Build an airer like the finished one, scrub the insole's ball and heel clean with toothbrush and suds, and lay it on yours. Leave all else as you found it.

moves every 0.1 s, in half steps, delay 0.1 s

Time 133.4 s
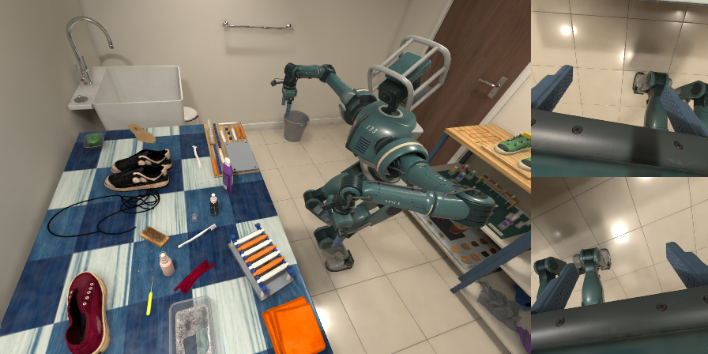C544 R543666560500600501487499599110e600628608 L574677369500600500486500599110e646612350

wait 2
L501498498
L500498496501498503500
L502496494
L501494491500498504500
L499490490500498504500e513504499
L500490488500496507500e517506499
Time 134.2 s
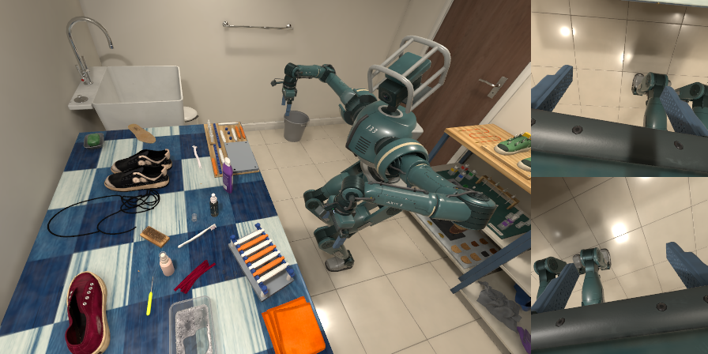C544 R543666560500600501487499599110e600628608 L574676368498600500485500599110e648614350

L500490488502496508500e523510498
L500490488502496508500e525520495
L500488488501496510500
L498488492502498511500
L495488492502498511500e518528495
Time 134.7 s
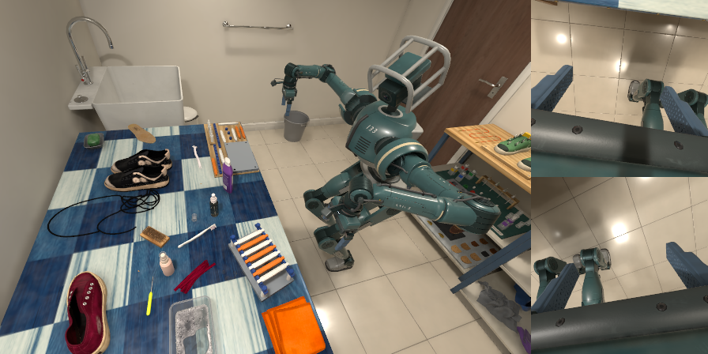C544 R543666560500600501487499599110e600628608 L574673365491600501482497598110e653617349

L494490494502498511500e516534494
L492490497504500512500e513534494
L488488500503502514500e508534495
L484486502503502514500e503534495
L481486507501502513500e499532494
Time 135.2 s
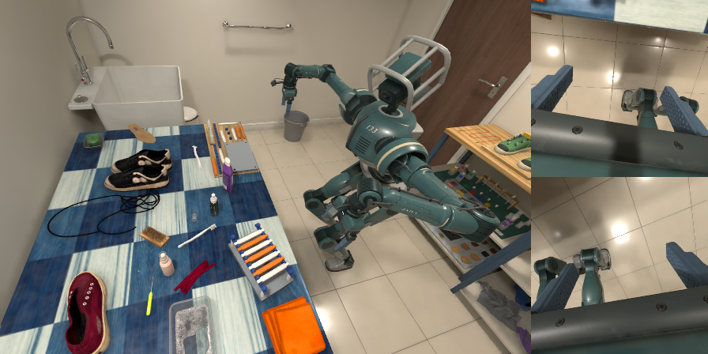C544 R543666560500600501487499599110e600628608 L572670364480598504482492598110e657625348

L479482510501504513500e492530495
L480482513501506513500e490532493
L477480514500508512500e486528496
L475478517499508513500e482520495
L472476518499508513500e479518496
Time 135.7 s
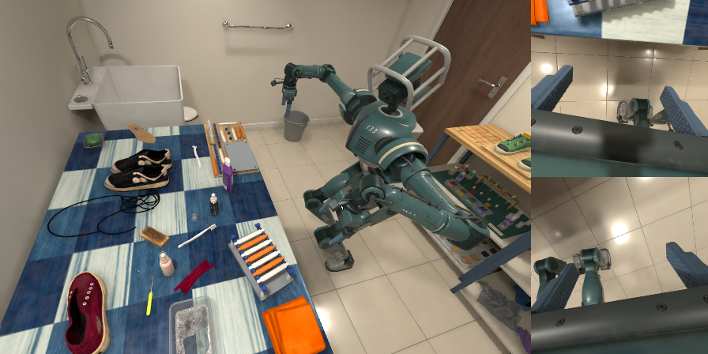C544 R543666560500600501487499599110e600628608 L567665366469595506488489599110e654633346

L474472519497508512500
L474470519495508511500
L476472518495508511500e477508499
Re503496499 L476472518495508511500e481498500
Re503498499 L480472516493508510500e481494500
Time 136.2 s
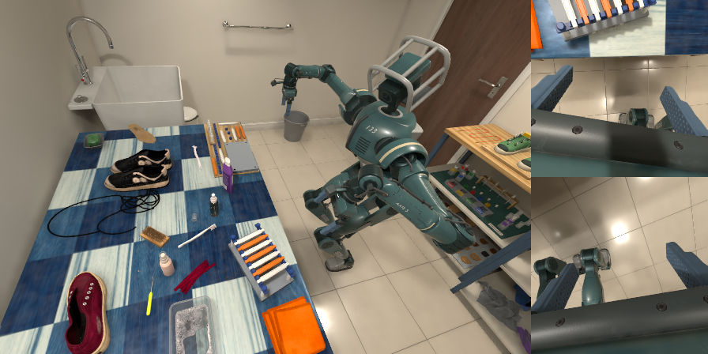C544 R543666560500600501487499599110e600628608 L560659371459591506496491600110e648637346

Re501500498 L482472517493508510500e481496500
Re501500498 L484474514495506508500e481496500
L487476513494506506500e482496502
L489478510494504506500e484496502
L490482508494504506500e489496502
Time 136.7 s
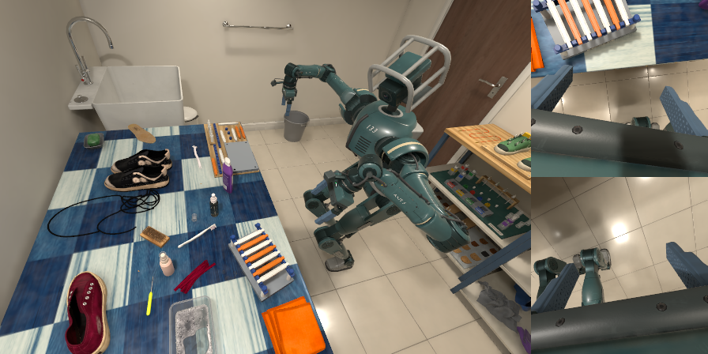C544 R543666560500600501487499599110e601627608 L555652375453588504503497600110e643636346

L494488506e495494504
L497492505499502502500
L499494502499500502500
hold
L500500500
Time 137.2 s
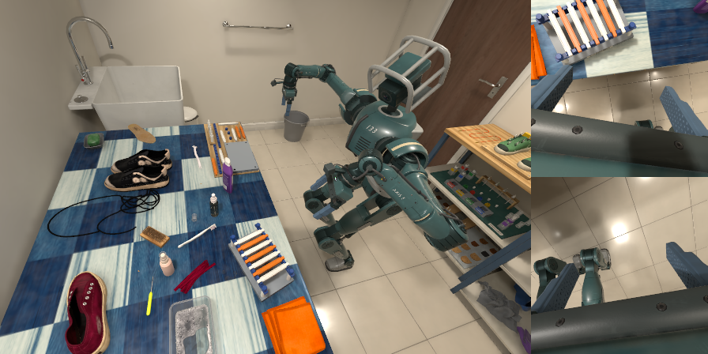C544 R543666560500600501487499599110e601627608 L554648377450587502505500600110e641635346

hold
hold
R504490460504500505460
R512482419509502508460
R517478397508502510460
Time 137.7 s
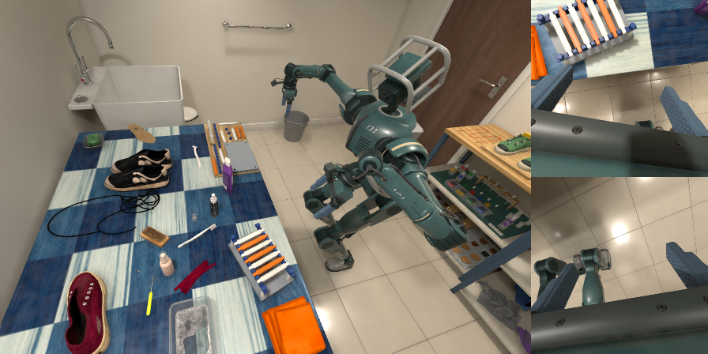C544 R544666558499600501487498599109e599627607 L554648377450587502505500600110e641635346

R519480396505500510460
R521482397501500510500
R525482395498500511500e452456452
R529484395493498510500e457456449
R533486397492498509500
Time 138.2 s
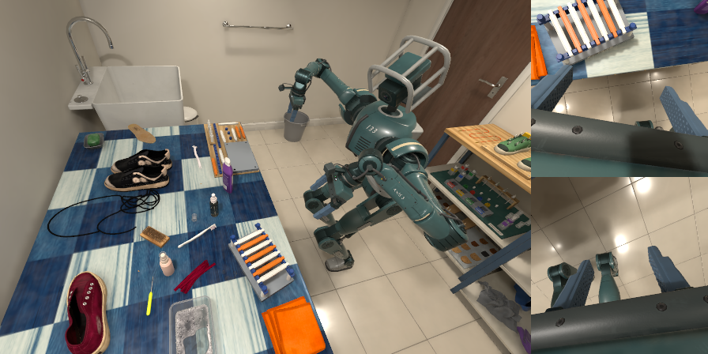C544 R549661531489599506488493599064e586617596 L554648377450587502505500600110e641635346

R536486400490498508500
R536488407488500507500
R524492441491500503500
R509498479
R498500499
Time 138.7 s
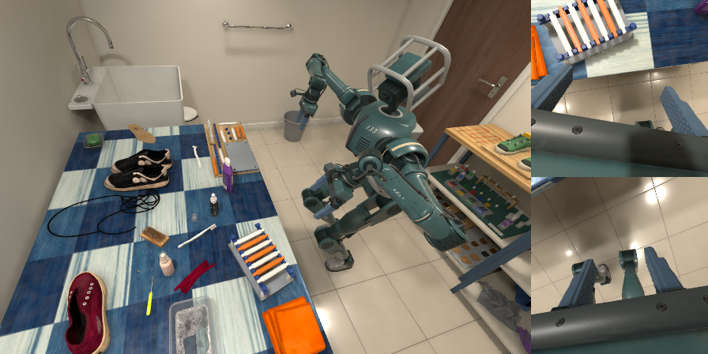C544 R558658508482598499488499599060e576608584 L554649376450587502505500600110e641635346

hold
hold
B502498501
B506494502
B511488504
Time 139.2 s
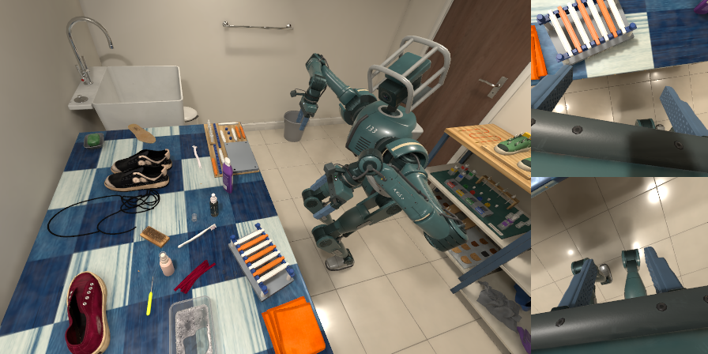C544 R557658507482598498488500599060e576609584 L554648377450587502505500600110e641635346

R499502502 B515483506
B519479508
B523476509
B526472510
B529469511
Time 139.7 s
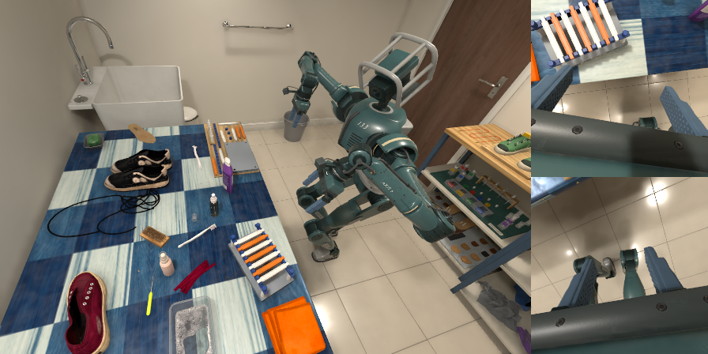C544 R547658513482598497485500599060e564609590 L547648382450587501502500600110e635635353

B531466512
B533464513
B535462513
B536462514
B537461514
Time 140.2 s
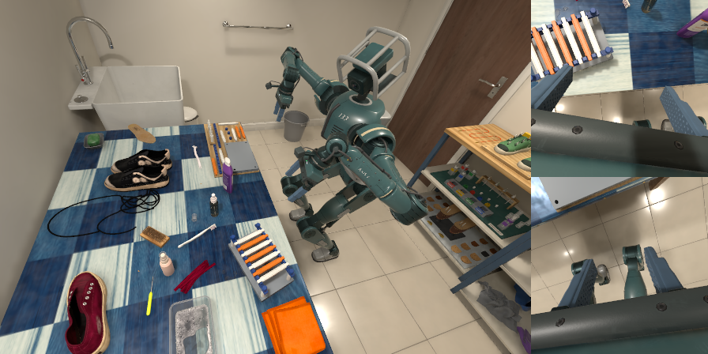C544 R527658524483598497481500598060e541609602 L533648393450587499498500600110e622635368

B536462514
B535463513
L500500500 B533464513
B532466512
B529468511
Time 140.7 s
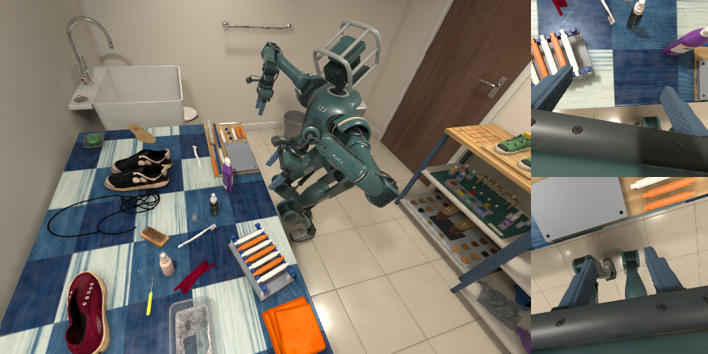C544 R504658535483598496476500597060e514609613 L516648405450587496493500600110e606635384

B526472510
B523475509
B519479508
B515484506
B511488504
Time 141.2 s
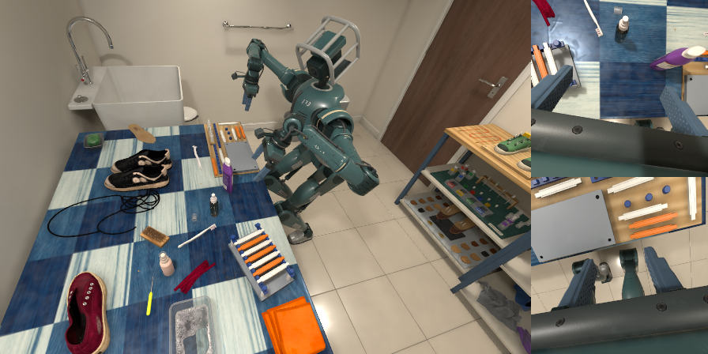C544 R487658542483598495473500596060e494609621 L503649412450587495490500599110e595635395

B507493502
hold
hold
hold
hold
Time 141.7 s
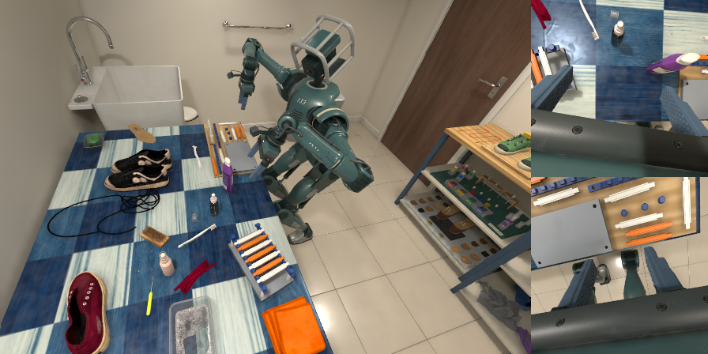C544 R483658544483598495472500596060e490609622 L501648414450587494489500599110e592635397

hold
hold
R463496488500500496468
R424494475504500491500
R400504467504498486500
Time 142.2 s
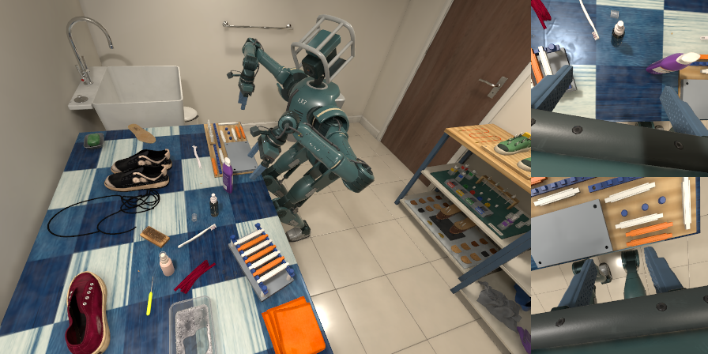C544 R481657543484599495472500596057e489609621 L501648414450587494489500599110e592635397

R397518464503498488500e469512444
R397532464503498488500e468516439
R401544465505500489500e468522434
R419564471504500491500
R438582479503500492500
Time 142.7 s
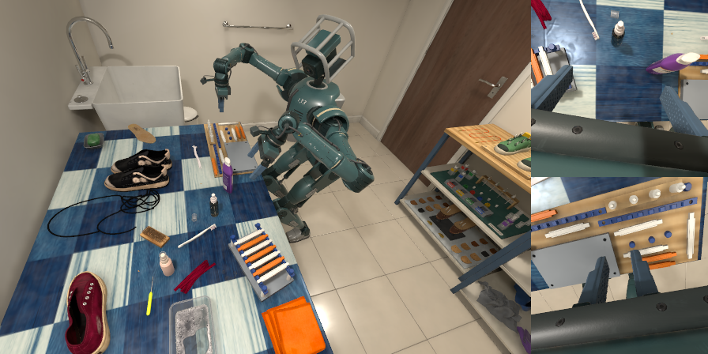C544 R455663534496600499471500596028e481613606 L501648414450587494489500599110e592635397

R458592487
R475596491
R486596496
R492590497
R498558499
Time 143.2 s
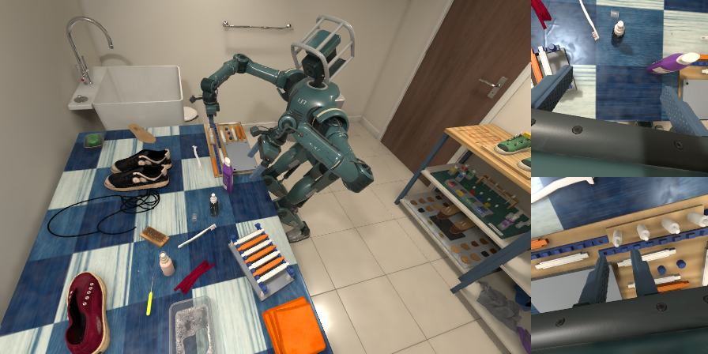C544 R445686530500600500471500596028e476625599 L501648414450587494489500599110e592635397

hold
hold
hold
R501516498e499500497
R502532494500498500500
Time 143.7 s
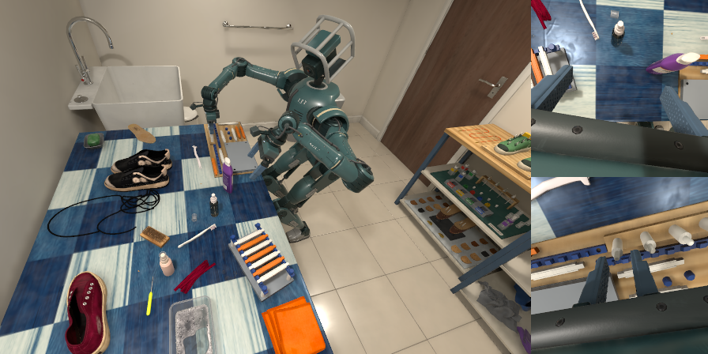C544 R445693530500600500471500596028e475628599 L501648414450587494489500599110e592635397

R503540495
R501538498
R499538502
R500536500
R500524500
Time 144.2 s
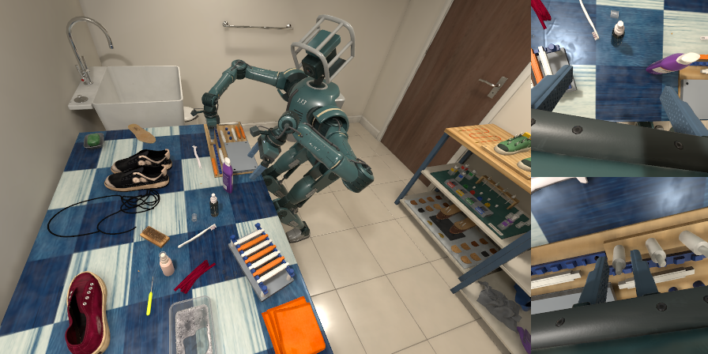C544 R445702529500600500470500595028e475632598 L501648414450587494489500599110e592635397

hold
hold
R500500500500500500482
hold
hold
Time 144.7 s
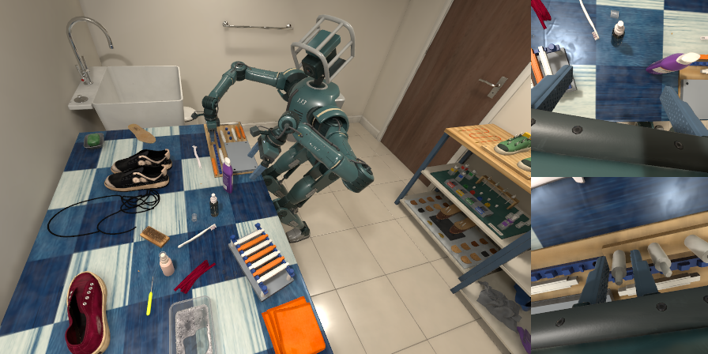C544 R445705529500600500470500595028e474633597 L501648414450587494489500599110e592635397

hold
hold
hold
R500494500500500500494
R503470499500500500504
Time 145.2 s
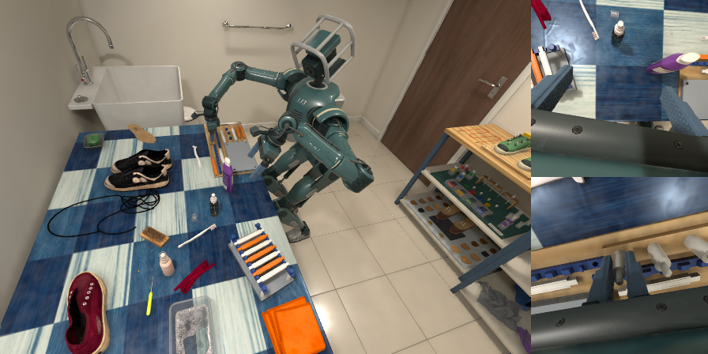C544 R445705529500600500470500595015e474633597 L501648414450587494489500599110e592635397

R508446498
R534448491
R562464485
R581478481
R581488481e503480499
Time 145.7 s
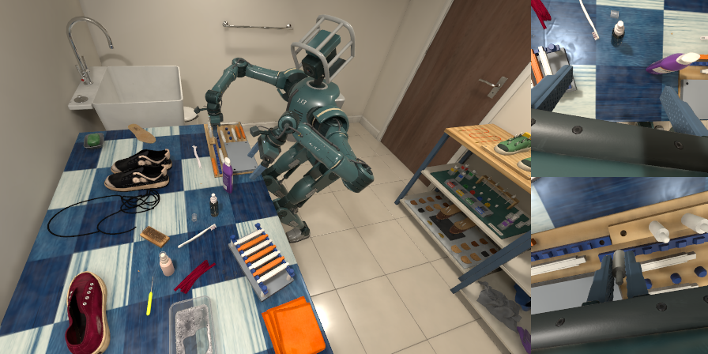C544 R452695528500600500470500595015e475628599 L501648414450587494489500599110e592635397

R566512483
R545534489
R525530495
hold
R500500500
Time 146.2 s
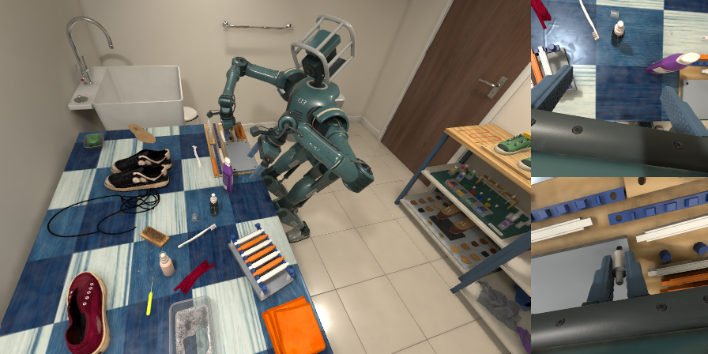C544 R466699524500600500470500595015e475628598 L501649414450587494489500599110e592635397

hold
hold
R499506502
R499510502
R497512501
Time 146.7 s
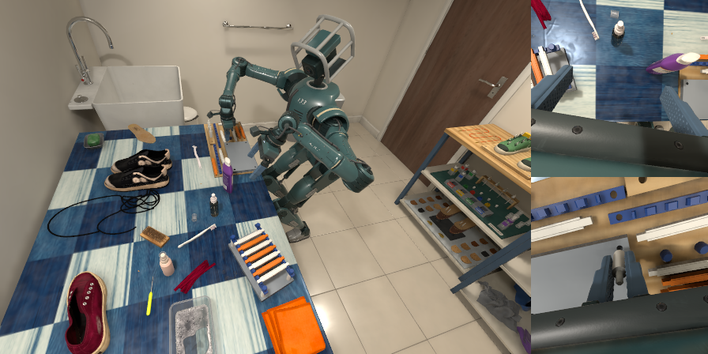C544 R466699524500600500470500595015e475628598 L501648414450587494489500599110e592635397

R498512499
R500512500
R500512500
R500512500
R500514500
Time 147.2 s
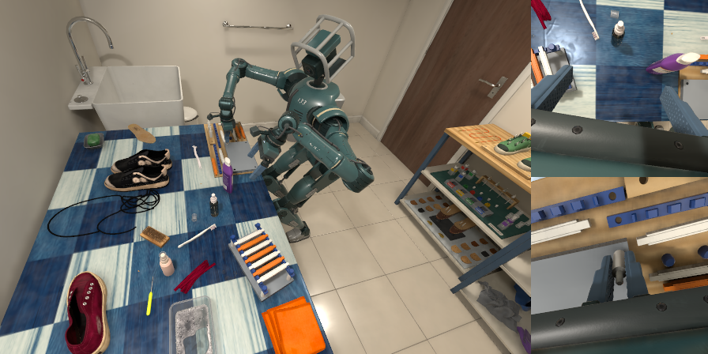C544 R466702525500600500470500595015e475629598 L501648414450587494489500599110e592635397

R500512500
R500510500
hold
hold
R500500500
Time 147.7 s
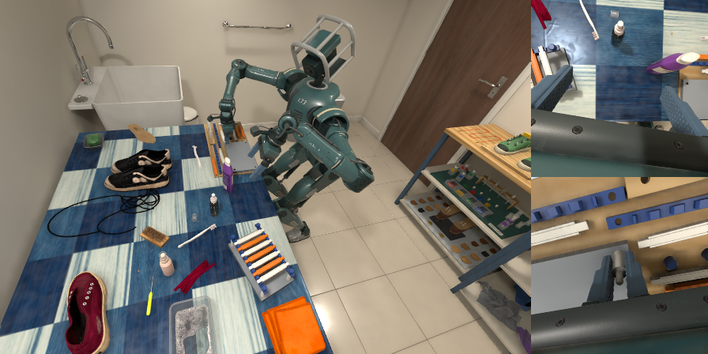C544 R466704525500600500470500595015e475631598 L501648414450587494489500599110e592635397

hold
hold
hold
R500500500500500500510
R500500500500500500509
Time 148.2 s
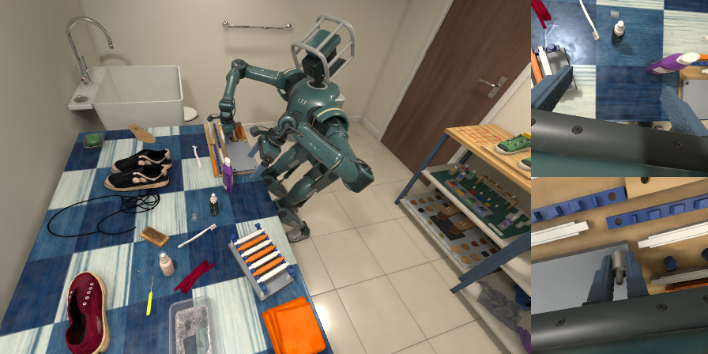C544 R466704525500600500470500595015e475631598 L501648414450587494489500599110e592635397

hold
R500482500
R500452500
R500428500
R500420500500500500504
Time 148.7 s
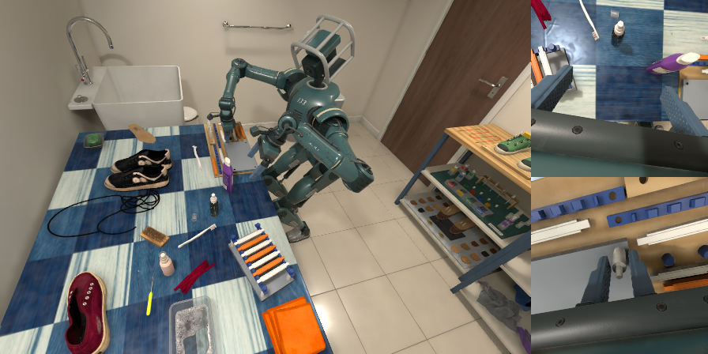C544 R466700525500600500470500595024e475629598 L501648414450587494489500599110e592635397

R485432509500494500500
R458452525500488500500
R435472541500482500500
R423486550500478500500
R419496552500474500500
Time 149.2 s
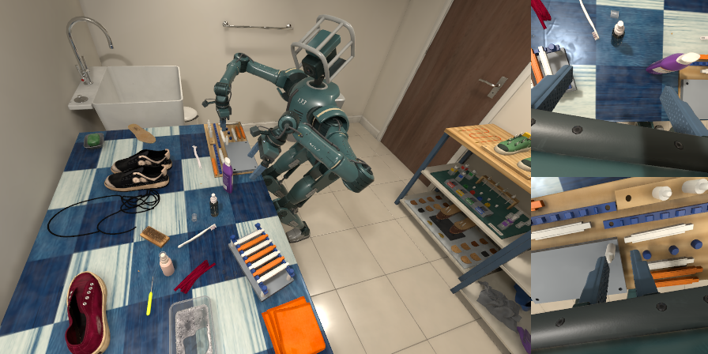C544 R459685529500600500463500593028e477623603 L501648414450587494489500599110e592635397

R418504554500472500500e504506517
R437524543500480500500
R467550522502490501500
R490554508
R497528501
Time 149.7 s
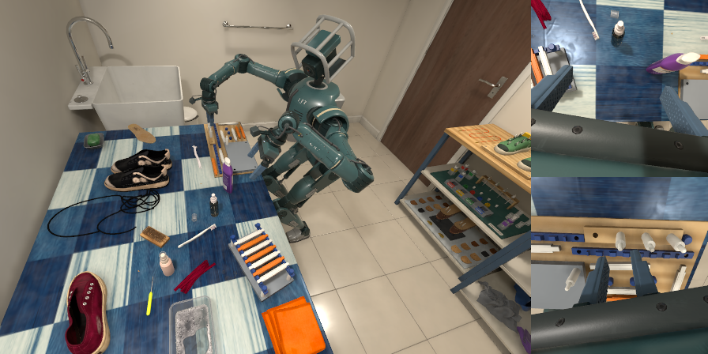C544 R442689540500600500447500585028e477627607 L501648414450587494489500599110e592635397

R500506500
hold
hold
R500510500
R501526498
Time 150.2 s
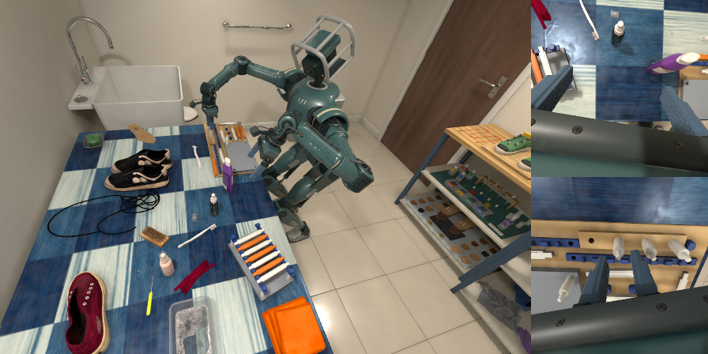C544 R442693540500600500447500584028e477628607 L501648414450587494489500599110e592635397

R501540498
R501542498
R500540500
R500538500
R500528500
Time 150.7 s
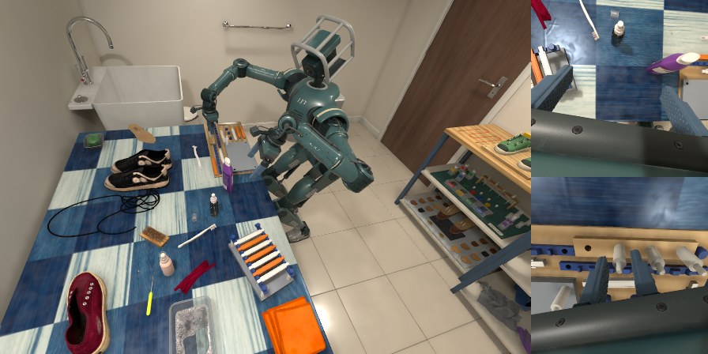C544 R442701540500600500447500585028e476633606 L501648414450587494489500599110e592635397

hold
R500502500
R500500500500500500482
hold
hold
